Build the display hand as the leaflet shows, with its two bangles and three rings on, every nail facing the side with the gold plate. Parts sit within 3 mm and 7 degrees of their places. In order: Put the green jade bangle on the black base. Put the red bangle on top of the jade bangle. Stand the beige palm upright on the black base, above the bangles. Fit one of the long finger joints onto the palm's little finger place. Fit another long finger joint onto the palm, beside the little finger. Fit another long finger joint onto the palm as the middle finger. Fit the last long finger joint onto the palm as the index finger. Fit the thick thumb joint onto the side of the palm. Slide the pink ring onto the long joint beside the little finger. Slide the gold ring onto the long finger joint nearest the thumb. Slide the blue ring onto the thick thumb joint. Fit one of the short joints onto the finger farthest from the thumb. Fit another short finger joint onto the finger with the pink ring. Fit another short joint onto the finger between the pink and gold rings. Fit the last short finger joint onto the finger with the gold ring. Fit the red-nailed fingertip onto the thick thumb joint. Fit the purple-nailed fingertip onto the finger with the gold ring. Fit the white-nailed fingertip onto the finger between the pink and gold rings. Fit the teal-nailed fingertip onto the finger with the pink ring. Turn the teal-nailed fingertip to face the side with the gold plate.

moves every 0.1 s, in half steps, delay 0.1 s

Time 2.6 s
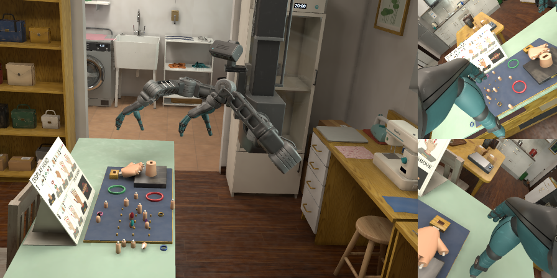C521 R417690774501600500400501493096t515488623i521606624m504606625r487607622e480656858 L499659683501600499600499508096t515512623i521394624m504394625r487393622e586665650

hold
R500494500 L500494500
R500482500e500482500 L500482500e500482500
R500466500e500466500 L500466500e502464501
R500452500e500456500 L500454500e496458500
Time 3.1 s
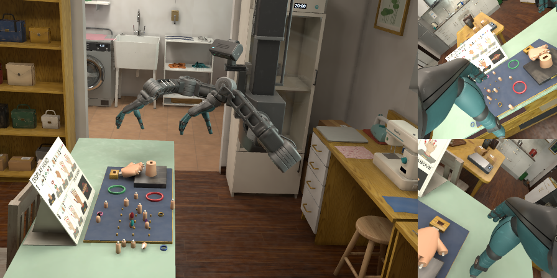C521 R417685774500600500400500493096t515488623i521606624m504606625r487607622e480652858 L500654683501600499600499508096t515512623i521394624m504394625r487393622e586661650

R500448500e501454498 L500450500e491458499
R498456499e501458498 L500456500e496460500
R500466500e500464500 L500466500e500464500
R500466500e500464500 L500464500e500464500
